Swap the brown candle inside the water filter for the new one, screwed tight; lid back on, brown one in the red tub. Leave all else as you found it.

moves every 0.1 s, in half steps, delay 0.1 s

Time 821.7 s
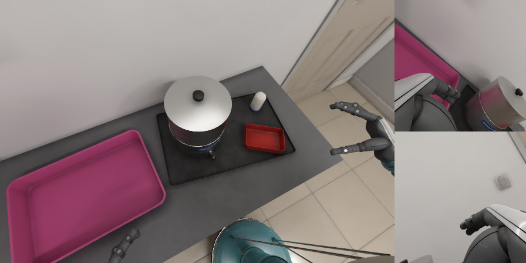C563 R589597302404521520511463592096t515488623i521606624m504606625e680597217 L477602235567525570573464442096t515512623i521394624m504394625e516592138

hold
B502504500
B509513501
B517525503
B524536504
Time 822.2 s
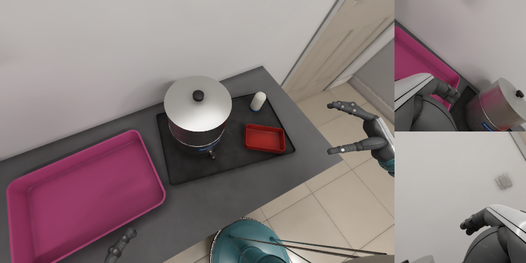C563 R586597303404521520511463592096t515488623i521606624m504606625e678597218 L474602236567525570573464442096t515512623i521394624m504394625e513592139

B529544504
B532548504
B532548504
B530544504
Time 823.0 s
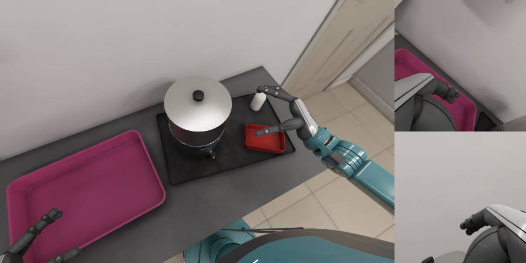C563 R542597315404521518509463592096t515488623i521606624m504606625e637597232 L432603246566525571574463444096t515512623i521394624m504394625e474592149

hold
hold
hold
hold
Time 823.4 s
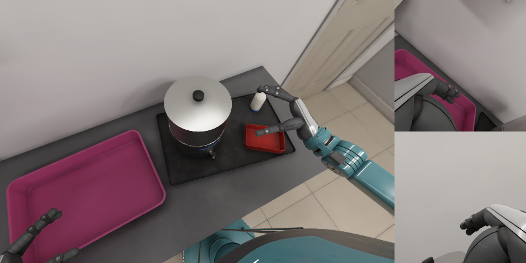C563 R543597315404521518509463592096t515488623i521606624m504606625e636597232 L433602245566525571575464444096t515512623i521394624m504394625e473592149

hold
hold
hold
R500510500e500508500 L500510500e496504494
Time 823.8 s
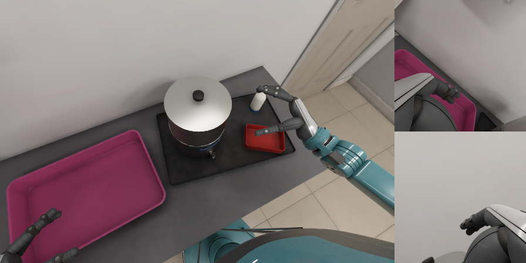C563 R542597315404521518509463592096t515488623i521606624m504606625e636597232 L432602245566525571575464444096t515512623i521394624m504394625e473592149

R500526500e500524500 L500526500e492514489
R500542500e500538500 L500540500e490526489
R500548500e501544503 L499548502e493532492
R500548500e501542503 L500548500e493532492
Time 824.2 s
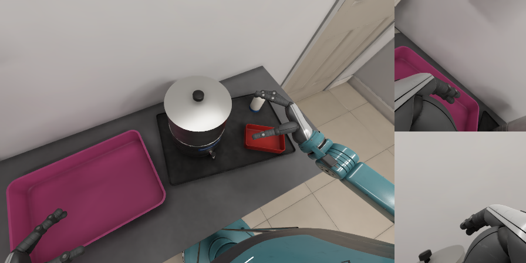C563 R542604315404521518509463592096t515488623i521606624m504606625e635601232 L432608246566525571574464444096t515512623i521394624m504394625e472594148

R500538500e501540503 L500538500e493530492
R500520500e502530501 L500522500e493520492
Re500512500 L500506500
R500500500
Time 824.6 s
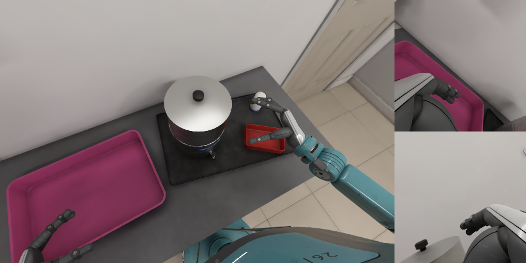C563 R542610315404521518509463592096t515488623i521606624m504606625e636609233 L432615246566525571574464444096t515512623i521394624m504394625e470600146

hold
hold
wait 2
Li499500500m500507500
Li497500500m500533494
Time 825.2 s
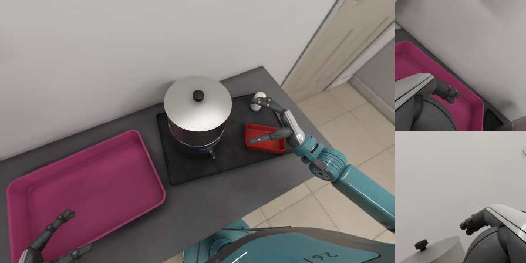C563 R542610315404521518509463592096t515488623i521606624m504606625e636609233 L432615246566525571574464444096t515512623i521394624m504394625e470600146

Li495500500m501555473
Li495500500m502550457
Lm502527461
hold
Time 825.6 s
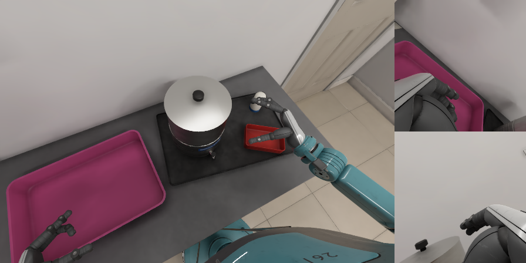C563 R542610315404521518509463592096t515488623i521606624m504606625e636609233 L432615246566525571574464444075t515512623i516395624m505448600e470600146

Lm500502492
Lm500501494
hold
hold
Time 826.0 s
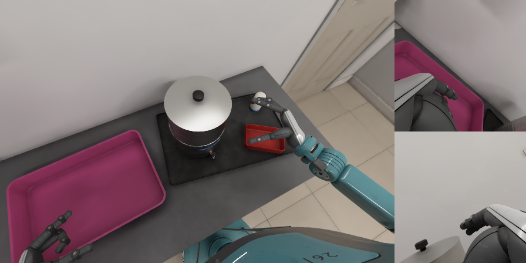C563 R542610315404521518509463592096t515488623i521606624m504606625e636609233 L432615246566525571574464444072t515512623i515395624m506456577e470600146

hold
hold
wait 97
R501498503497504496500t500504501i500497501m500496500 L509496513498504504500
R502494505493508490500t500509501i500491501m500491500 L521492530497508507500
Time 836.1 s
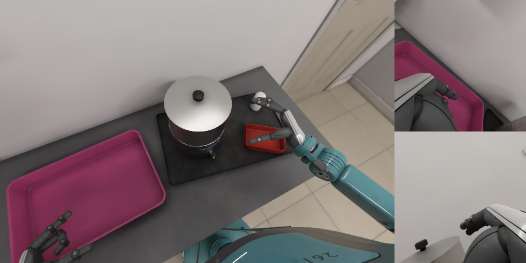C563 R542610315404521518509463592096t515488623i521606624m504606625e636609233 L432615246566525571574464444072t515512623i515395624m506457574e470600146

R502488510491512482500t500510501i500489501m500488500 L536484550495516511500
R505486513487516476500t500513500i500488500m500488500 L548480567491520515500
R507486514485520475500t500512500i500489500m500488500 L555476581489524519500
R508484515484520473500t500503500i500498500m500499500 L560474585489524519500
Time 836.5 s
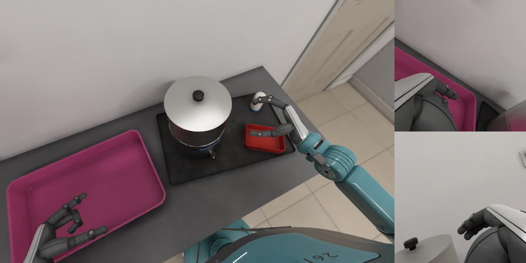C563 R543608317410536525514469594074t515502624i521591626m504592625e631612229 L441612257571535561570467437072t515512623i515395624m506457574e463601149

R508484517482520472500t500516500i500490500m500494500 L561474586491526520500
R505484518482520472500t500504500i500497500 L561474586491526520500e423514594
R505484518484522473500i500497500 L561474586489524519500e429510610
R506484516484522473500 L561474586489524519500e435504622
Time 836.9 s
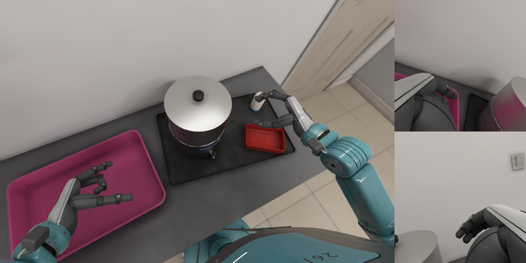C563 R545606321423556532522477595057t515512625i521584626m504585625e619617230 L454607275575549544562472427072t515512623i515395624m506457574e446603164

R506486516482520472500e451510563 L562474584491524520500e446498631
R505486518482520472500e466502583 L562474584491522520500e465496638
R506486520482520472500e470494594 L564474585493518521500e486496639
R507486519482520472500e469486596 L564474585495516520500t500497501i500508502
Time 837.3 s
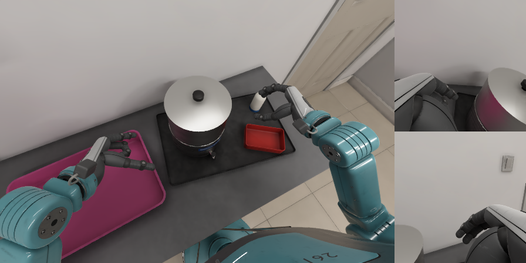C563 R547603325441573535533482593059t515510624i521584626m504585625e608619242 L467603292572563528553474419072t515512623i515395624m506457574e434603192

R505486518482520472500e469478596 L565474583499510522500t500492502i500514502
R505486518482522472500e467472595 L565472583501506522500t500489501i500516501
R507486519483522470500e459470584 L566474581504502524500t500488501i500512500
R505486518484520473500e445472565 L566474581507498523500t500490500i500510500
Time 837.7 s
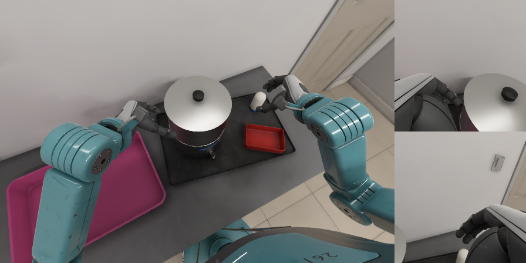C563 R549600329463587532544486589059t515510624i521584626m504585625e602615262 L480598309563574522551481416054t515503625i515411626m506457574e438601220

R502484519484520473500e412484528 L564476576510492522500t500490500i500505500
R503486517485518475500e384492493 L558478569512488521500t500490500i500504500
R503492512487514481500e400492482 L546482552511490518500t500491500i500504500
R503496508492510485500e439490489 L531488537508492512500i500510499m500500499
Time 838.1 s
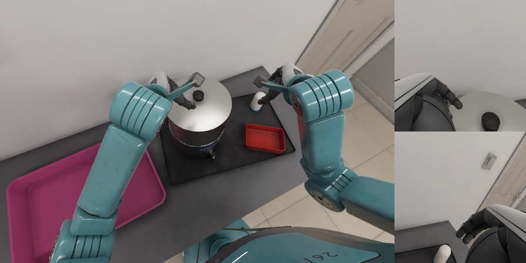C563 R550598332483595526553487584059t515510624i521584626m504585625e584611269 L492593325549582530558496419038t515490625i515418626m506457574e448596239

L516494518t500502500i500502500m500500501
R500500500499502497500 L506498505t500499500m500500501
R500500500
hold
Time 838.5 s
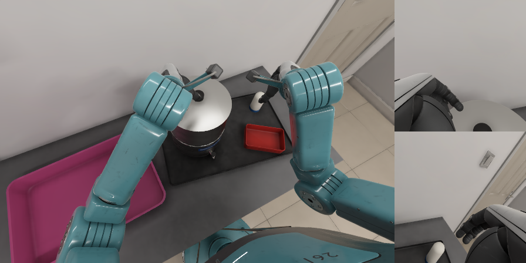C563 R551597333489597523555486582059t515510624i521584626m504584625e576609267 L495592329545583533560500420034t515488625i515421626m506457575e452595244

hold
hold
L505510503t500498500i500503500
L510522507i500502500
L515532509t500493499i500507499m500500498
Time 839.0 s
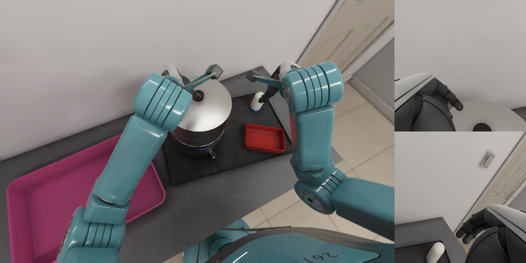C563 R551597333489597523555486582059t515510624i521584626m504584625e576609268 L496593329545583533560500420032t515486625i515421626m506457575e453595244

L519538511t500500499i500501500m500500499
L520538509t500494499i500506499m500500499
L514532509t500498500i500502500m500500501e500504496
L510528507t500492500i500504500e495500497
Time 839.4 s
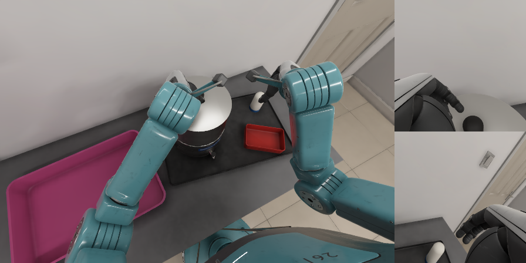C563 R551597333489597523555486582059t515510624i521584626m504584625e576609268 L499600331545583533560500420027t515483624i515426625m506457573e456598243

L506522505t500492500i500503500
L503514504t500497500i500504500
L502504501t500497500i500499500
Lt500497499i500504499m500500499
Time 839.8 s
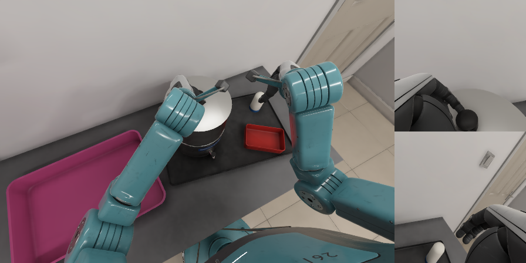C563 R551597333489597523555486582059t515510624i521584626m504584625e576609268 L501605332545583533560500420018t516475624i515429625m506457574e455598243

Lt500491498i501510498m500500497
Lt501486497i502516497
Lt501487497i502514497m500500497
Lt501485497i502514497m500500497
Lt501485496i501514496m500500497
Lm500500497
Li501515496m500500497
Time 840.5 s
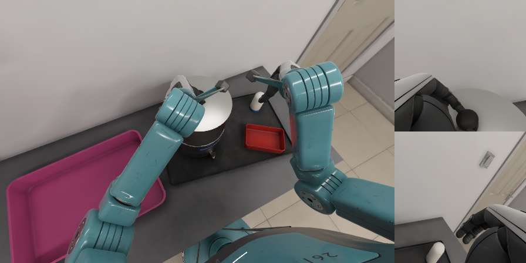C563 R551597333489597523555486582059t515510624i521584626m504584625e576609268 L501605332545583533560500420015t515474624i515431625m506457569e455598243

hold
Lm500500497
L500498500
L500482500
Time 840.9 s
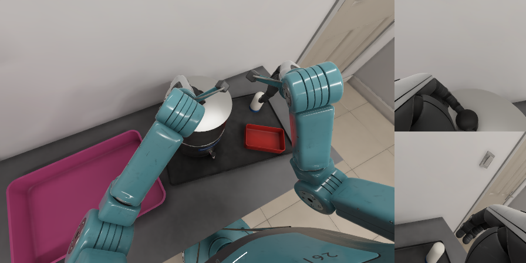C563 R551597333489597523555486582059t515510624i521584626m504584625e576609268 L501605332545583533560500420015t515474624i515431625m506457565e455598243

L496464498t501490498i502510498m500499498
L479452488502502501500t501492498i502508498
L458454472502504501500t501490498i502510498m500499499
L433470455500506500500t501488497i501512497
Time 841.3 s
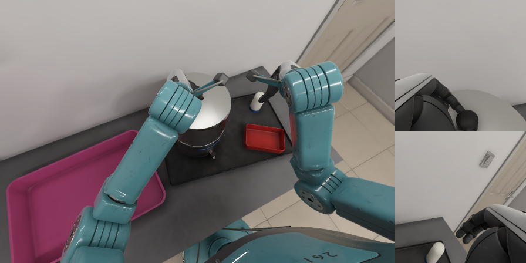C563 R551597333489597523555486582059t515510624i521584626m504584625e576609268 L498598331545583533559500420016t515474624i515430625m506456563e454596244

L413490444500506500500t502487497i502513497m500499500
L407500439500508500500t502485496i502515496e420500425
L405502438500508500500e422492417
L407506439498506499500t502484496e429488412
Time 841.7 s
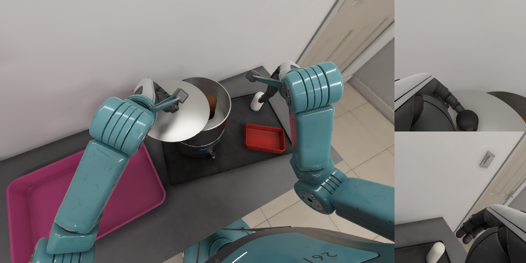C563 R551597333489597523555486582059t515510624i521584626m504584625e576609268 L480596319546583531555501417016t515474624i515431625m506455563e440596233

L408514437498506499500
L410524438
L412534442500502500500
L418546444
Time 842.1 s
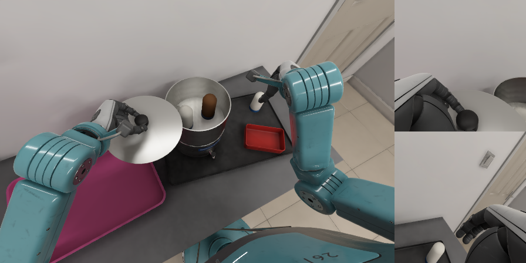C563 R551597333489597523555486582059t515510624i521584626m504584625e576609268 L461600306548583529552500415016t515474624i515431625m506455563e427593212

L422556444500498500500
L428566447500496500500
L432574451500494500500
L437580455499494502500
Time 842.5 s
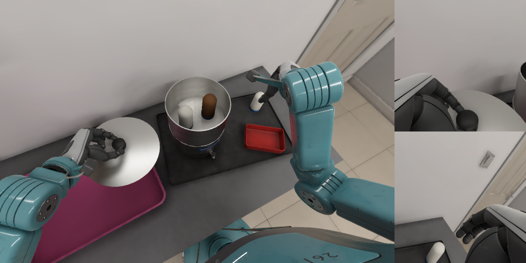C563 R551597333489597523555486582059t515510624i521584626m504584625e576609268 L445612294547583530554500416016t515474624i515431625m506455563e421589191

L439584456499492502500
L443584456500492500500
L445586457500492500500
L454592466500494500500
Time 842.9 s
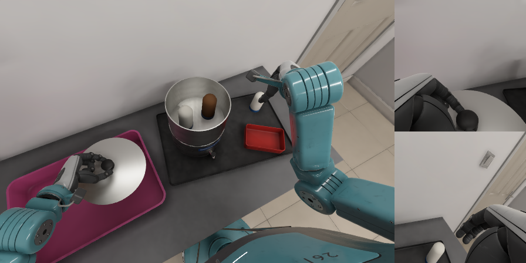C563 R551597333489597523555486582059t515510624i521584626m504584625e576609268 L433630285546583532558500418016t515474624i515431625m506455563e422586177

L467600476500496500500
L484604488
L495600496
L500578500
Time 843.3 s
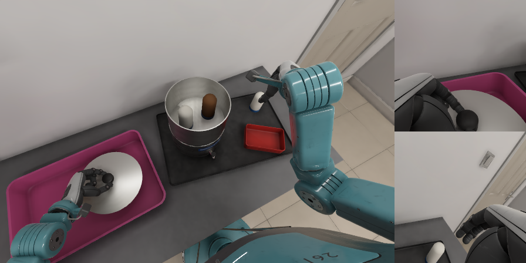C563 R551597333489597523555486582059t515510624i521584626m504584625e576609268 L427652281545583534560500420016t515474624i515431625m506455563e425590175

L500552500
L500524500
hold
hold
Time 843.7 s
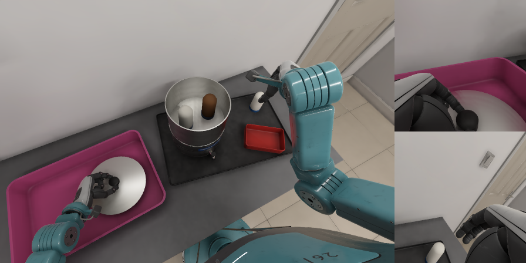C563 R551597333489597523555486582059t515510624i521584626m504584625e576609268 L427661281545583534560500420016t515474624i515431625m506455563e428594178

L500498500
hold
L500502500t502482495i502518495
L500508500t502481495i503519495
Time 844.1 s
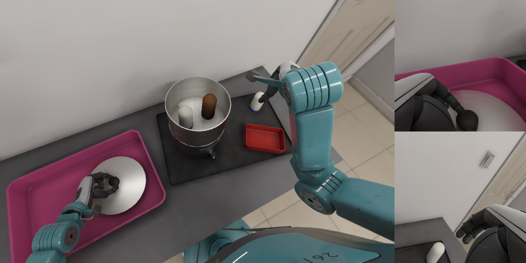C563 R551597333489597523555486582059t515510624i521584626m504584625e576609268 L427661281545583534560500420016t515474624i515431625m506455563e428594179

L500514500
L500516500
L500514500t501490498i501510498
Lt500501500i499500500
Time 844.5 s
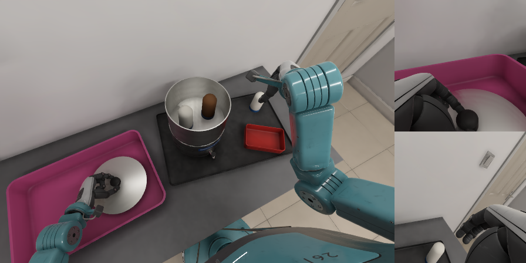C563 R551597333489597523555486582059t515510624i521584626m504584625e576609268 L427664281545583534560500420016t515474624i515431625m506455563e428595180

Li499499500
Lt499502500i499499500
Lt499502500i500498500
Lt499503500i500498500
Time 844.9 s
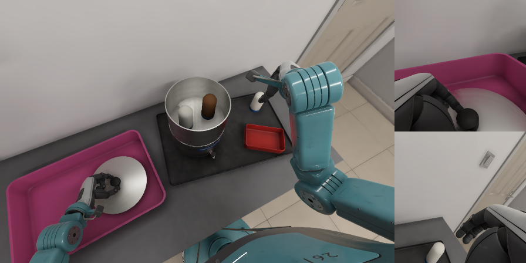C563 R551597333489597523555486582059t515510624i521584626m504584625e576609268 L427665281545583534560500420019t515476624i514429625m506455563e428595180

Lt500505500i501495500m500501504
Li500497500m500501506
Li500498500m500500506
Lt500502500m500500506
